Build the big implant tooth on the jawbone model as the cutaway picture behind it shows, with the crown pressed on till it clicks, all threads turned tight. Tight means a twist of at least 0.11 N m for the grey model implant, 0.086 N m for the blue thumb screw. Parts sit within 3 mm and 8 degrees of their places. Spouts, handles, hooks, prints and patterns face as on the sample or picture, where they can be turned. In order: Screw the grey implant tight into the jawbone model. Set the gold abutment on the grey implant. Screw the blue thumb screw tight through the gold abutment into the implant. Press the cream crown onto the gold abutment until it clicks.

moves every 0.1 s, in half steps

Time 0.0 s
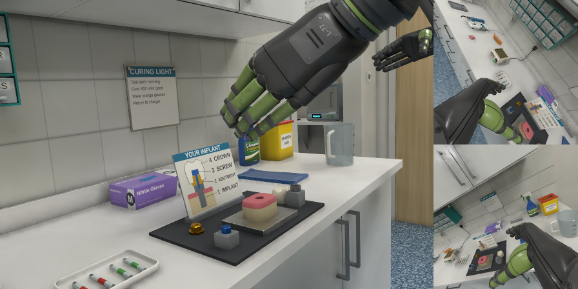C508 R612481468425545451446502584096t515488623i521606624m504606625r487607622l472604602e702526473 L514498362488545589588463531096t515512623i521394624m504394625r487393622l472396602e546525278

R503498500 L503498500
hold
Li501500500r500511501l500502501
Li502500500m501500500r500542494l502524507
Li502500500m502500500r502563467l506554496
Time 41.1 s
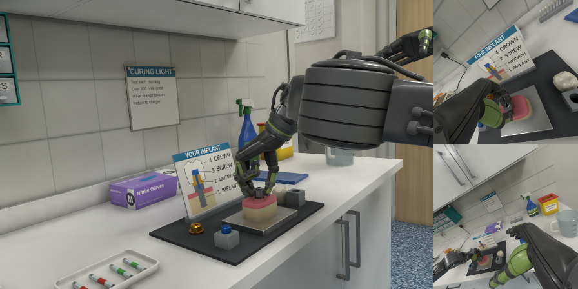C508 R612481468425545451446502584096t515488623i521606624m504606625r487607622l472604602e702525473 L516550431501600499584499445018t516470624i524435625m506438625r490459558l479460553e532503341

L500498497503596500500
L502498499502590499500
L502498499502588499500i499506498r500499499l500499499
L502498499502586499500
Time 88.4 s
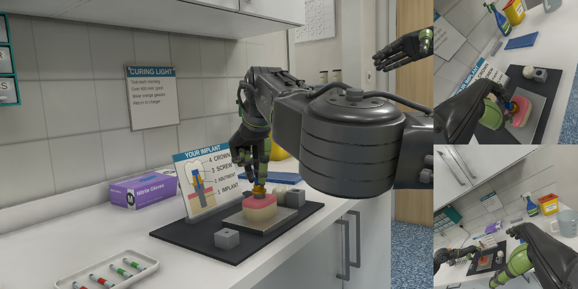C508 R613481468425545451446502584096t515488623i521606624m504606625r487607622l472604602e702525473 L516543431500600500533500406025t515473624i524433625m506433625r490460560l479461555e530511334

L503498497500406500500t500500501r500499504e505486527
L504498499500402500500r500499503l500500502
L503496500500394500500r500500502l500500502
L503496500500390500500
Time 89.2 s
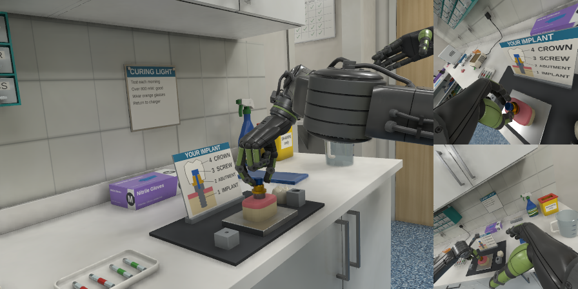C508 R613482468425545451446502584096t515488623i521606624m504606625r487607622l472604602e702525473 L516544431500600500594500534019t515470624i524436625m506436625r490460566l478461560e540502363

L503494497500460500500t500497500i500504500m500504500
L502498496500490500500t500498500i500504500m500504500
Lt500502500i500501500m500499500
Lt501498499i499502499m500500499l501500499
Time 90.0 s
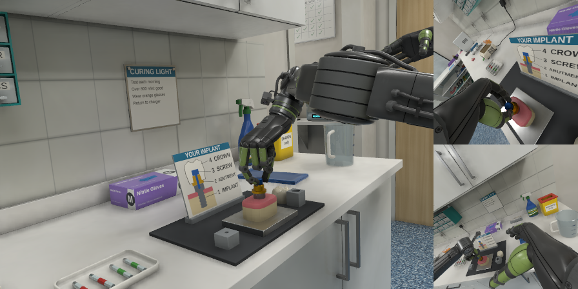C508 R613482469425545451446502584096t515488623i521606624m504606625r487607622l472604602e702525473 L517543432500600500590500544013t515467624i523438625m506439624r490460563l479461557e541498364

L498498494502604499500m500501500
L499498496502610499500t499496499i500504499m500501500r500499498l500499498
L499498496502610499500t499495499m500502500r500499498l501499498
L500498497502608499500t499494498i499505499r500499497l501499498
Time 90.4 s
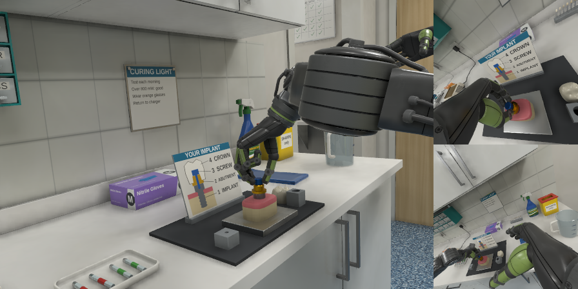C508 R613481468425545451446502584096t515488623i521606624m504606625r487607622l472604602e702525473 L516543431500600500595500468012t516466624i524438625m506440624r490459560l479460555e533500344

L499498498502604499500t499493498m500503499l500499498e484522438
L499498498502598499500t500492498i499506498r500499498l500500498
L499496498502592499500r499499498l500499498
L499498498502590499500i499507498m500504498
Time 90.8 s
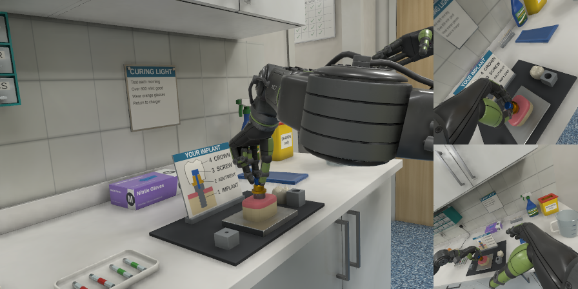C508 R613481468425545451446502584096t515488623i521606624m504606625r487607622l472604602e702525473 L516543431500600499545499411011t515465623i524438625m506440625r490458558l479460552e530505334

L500498500502590499500r499499499l500499499
L500496500502590499500r500499499
L502498499503586500500t500494498i499505499m500503499e505538556
L502498499503558500500t500497499i500502499m500501499
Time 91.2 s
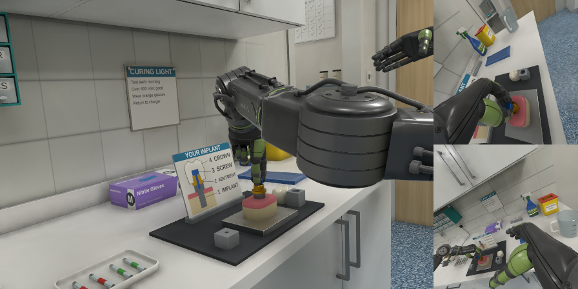C508 R612482468425545451446502584096t515488623i521606624m504606625r487607622l472604602e702525473 L516543431500600500472500404011t515466624i524439625m506441624r490457556l478458551e530512341

L502498499500518500500t500501500i500499500m500499500r500501500
L503498497498470501500t500503500i500496500m500497500
L502496496498428501500t500504500i500495500m500495500
L502496496500410500500
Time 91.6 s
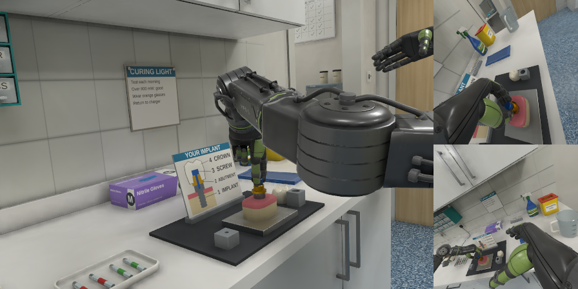C508 R612481468425545451446502584096t515488623i521606624m504606625r487607622l472604602e702525473 L516543431500600499489499401017t515469624i524435625m506438624r490458556l478458551e530513338

L503498497501408502500t500503500m500497500r500500501l500500501
L504498499500408500500t500503500m500498501r500500503l500501501
L503498500500406500500m500498501r500501504l501502505
L503498500500404500500t500502501r500501507l500501503
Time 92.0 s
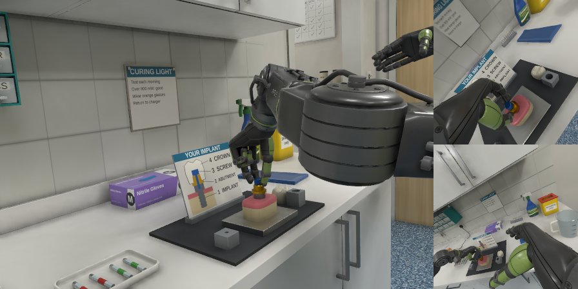C508 R613481468425545451446502584096t515488623i521606624m504606625r487607622l472604602e702526473 L516543431501600500548500412023t515472624i524433625m506434625r490459558l478459552e530509335

L503498500500400500500
L502498499498394501500i499499500m500499500r500500504l500500502
L502498499498390501500r500500502e527478592
L504498499500388500500t500494500i500505500m500504500r500500502l501501504
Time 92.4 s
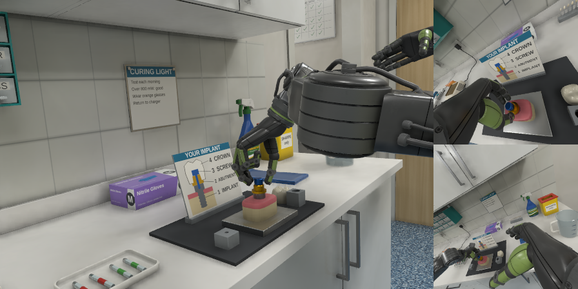C508 R612481468425545451446502584096t515488623i521606624m504606625r487607622l472604602e702525473 L516543431500600501596500471025t515473625i524433625m506433625r490459564l478460556e534505350

L504498499497390500500i500504500e546476602
L504500499496398498500t500494500i500505500m500505500e555462594
L504496499498434501500t500496500i500505500m500505500e543466561
L503496497501474502500t501497499i500501500m500500499
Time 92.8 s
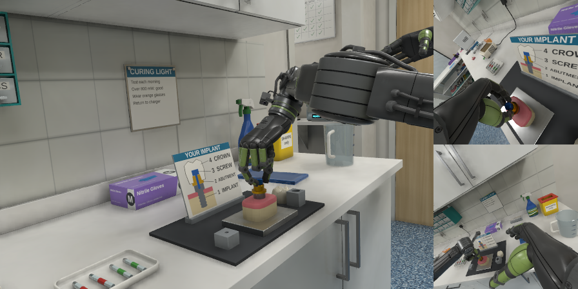C508 R613482469425545451446502584096t515488623i521606624m504606625r487607622l472604602e702525473 L517543432500600500588500548014t515467625i524438626m506438625r490460566l479461559e543498367

Lt501493498i499503499m500502499r500500498l500500499
Lt501490497i499505498m500503499r500500497l501500497
hold
Lt501490497m500503499r500500497l501499497
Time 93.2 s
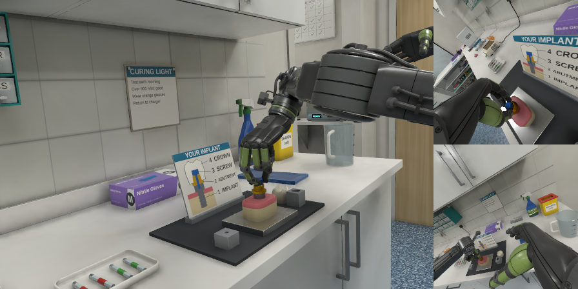C508 R613481468425545451446502584096t515488623i521606624m504606625r487607622l472604602e702525473 L517543431500600501586500550011t515466624i524438625m506440624r490460564l479461557e543498367

L499496496500520500500t501494498i499504499m500501499r500500497e494486484
L497498497500562500500l500500498
L498498494500596500500r500500497l500500498e462486417
L498498494502608499500t501493498l500500498
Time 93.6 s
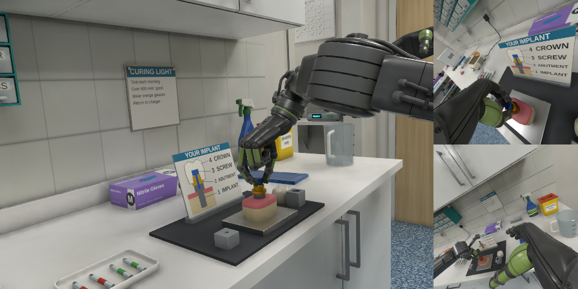C508 R613481468425545451446502584096t515488623i521606624m504606625r487607622l472604602e702525473 L517543431500600500599500511012t515466624i524438625m506440624r490460561l479460554e539495357

L497498497502608499500t500491498r500499497l500499498
L499498498502610499500t500490497i499505498m500502499l500499498
L499498498502606499500i499506498r500499498
L499498498502598499500t500490497i499507498m500503499l500499499
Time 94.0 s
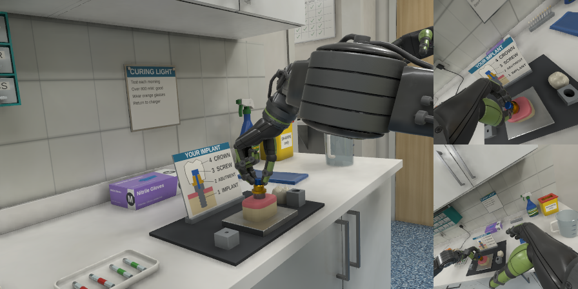C508 R613481468425545451446502584096t515488623i521606624m504606625r487607622l472604602e702525473 L516543431500600500582500442011t515465624i524438625m506440624r490459558l479459552e532500338

L499498498502594499500r499499499
L500498500502590499500r499499499l500499499
L500496500502588499500e497522503
L500496500502588499500
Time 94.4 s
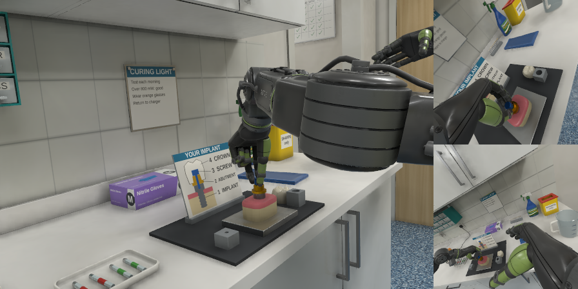C508 R612481468425545451446502584096t515488623i521606624m504606625r487607622l472604602e702525473 L516543431501600499517499401011t514465624i524438625m506440624r490458556l478458551e530506334

L500496500503588500500e500542547
L503498500503582500500t501493498i499505499e504548561
L503498497501550502500t500498500i500501500m500501500
L503498497500508500500t500501500i500498500m500498500
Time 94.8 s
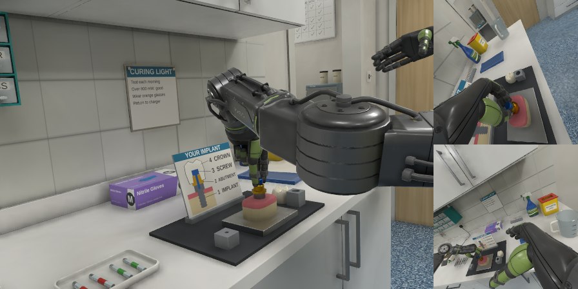C508 R612481468425545451446502584096t515488623i521606624m504606625r487607622l472604602e702525473 L516543431501600501465501406011t514465624i524438625m506441624r490458556l478458551e531513343

L503498497498460501500t500503500i500496500m500496500
L503498497498424501500t500506500i500494500m500494500r500500501l500500501
L502496496501410502500t501507500m500493501r500502503l500501501
L503498497501408502500i500498500m500496501r500502506l501502505
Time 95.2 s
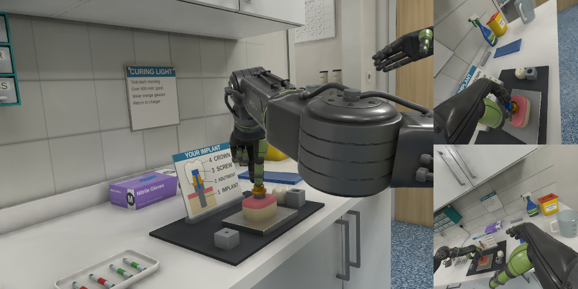C508 R613481468425545451446502584096t515488623i521606624m504606625r487607622l472604602e702525473 L516543431500600500509500400023t514471624i524432626m506434624r490459557l478458551e530512335

L504498499500406500500r500501504l500501503
L503498500499406498500i500501500r500500503l501501505e503496526
L503498500500404500500r500500502l500501504
L503498500500396500500r500501503
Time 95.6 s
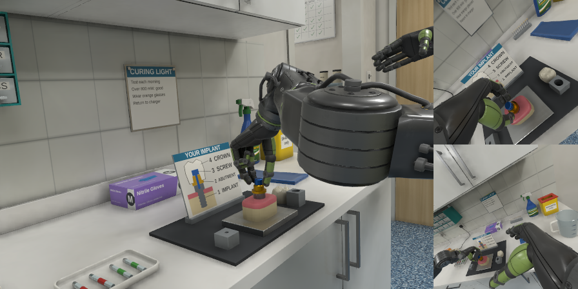C508 R612482468425545451446502584096t515488623i521606624m504606625r487607622l472604602e702526473 L516544431501600500572500431026t515474624i524432626m506433625r490460562l478460557e530510338

L502496499500392500500r500500502l500501502e520472577
L504498499498390501500r500500502
L504498499497388500500t500495500i500506500m500505500r500499502l501500501e538480599
L504500499497390500500e548470598
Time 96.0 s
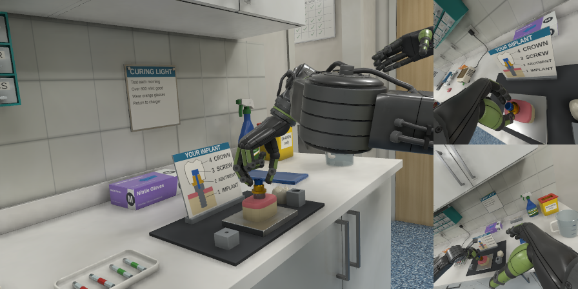C508 R613482468425545451446502584096t515488623i521606624m504606625r487607622l472604602e702525473 L516544431500600501600499506024t515473624i524434626m506434625r490460565l478461559e536505356

L503498497497402500500t500495500i500506500m500505500r500500501e553460589
L503496497498442501500t500496500i500504500m500505500
Lt500500499i499502500m501500500
Lt500497499i499504499m500501499r500500499l500500499
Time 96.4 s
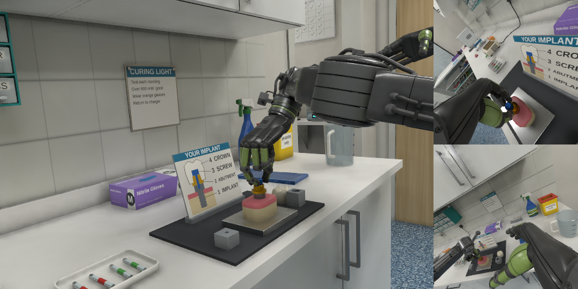C508 R613482469425545451446502584096t515488623i521606624m504606625r487607622l472604602e702525473 L517543431500600500586500550014t515468624i524438626m506439625r490460566l479461560e543500367

Lt500495498i499504498r500500497l500500497
L500498497500510500500t500496499e499490493
L500498497502548499500m500501500r500500497e484472459
L499498496502588499500i499504499r500500497l501499498
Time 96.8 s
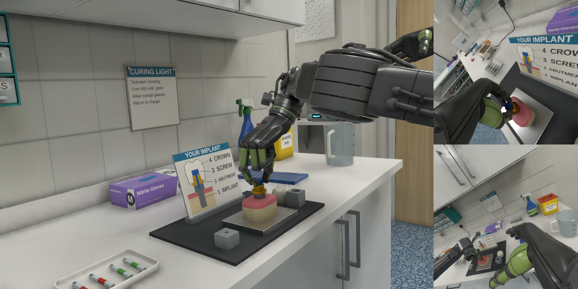C508 R613482469425545451446502584096t515488623i521606624m504606625r487607622l472604602e702525473 L517543432500600500593500536013t515467624i524439625m506439624r490460563l479461557e541497363

L501498494502606499500t501496499
L499498496502610499500t500495499i499505499m500501500r500499497l500499498
L497498497500610500500t500494499m500502499l500500498
L500498497500608500500t500493498i499507498r500499497l500500498
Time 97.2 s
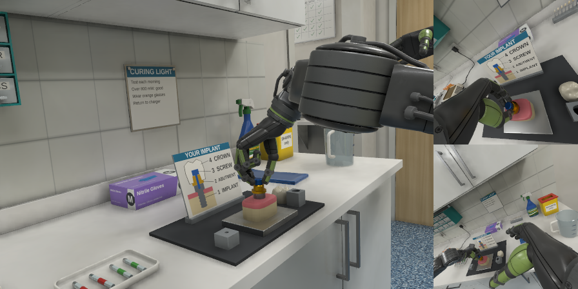C508 R613481468425545451446502584096t515488623i521606624m504606625r487607622l472604602e702525473 L516543431500600500590500457012t516467624i524439626m506440624r490459560l479460554e533499343

L500498497502602499500t500492498m500503499l500499498
L499498498502596499500i499508498r500499498l500499498
L499496498502592499500r500499498e494522477
L502498499502588499500l500499499
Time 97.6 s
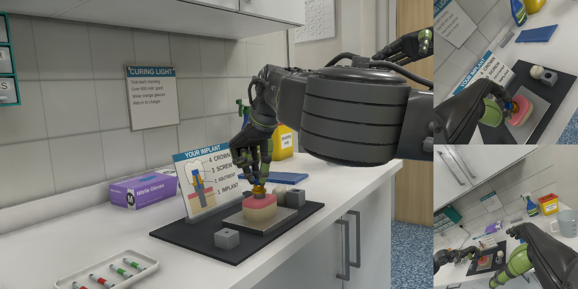C508 R612481468425545451446502584096t515488623i521606624m504606625r487607622l472604602e702525473 L516544431500600499545499411011t515466624i524439626m506440624r490458558l478459552e530505334

L502498499502588499500i498508497r500499499l500499499
L500496500502590499500
L502498499502588499500t501494498i499506498e504538561
L502498499502558499500t500497499i500502499m500501499
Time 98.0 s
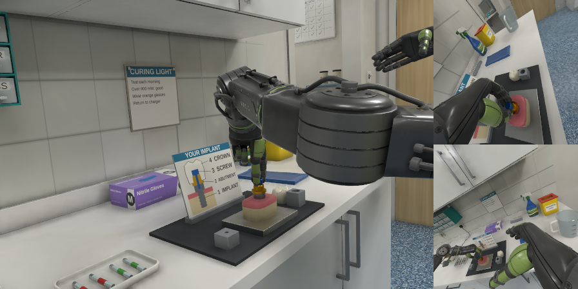C508 R612481468425545451446502584096t515488623i521606624m504606625r487607622l472604602e702525473 L516543431500600500472500404011t515466624i524439626m506440625r490458556l478458551e530512341

L503498497502518499500t500501500i500499500m500499500r500501500
L502496496500468500500t500502500i500497500m500496500
L502496496498428501500t500505500i500495500m500494500
L502498496500412500500t500507500i500493500m500493500r500501502l501502502
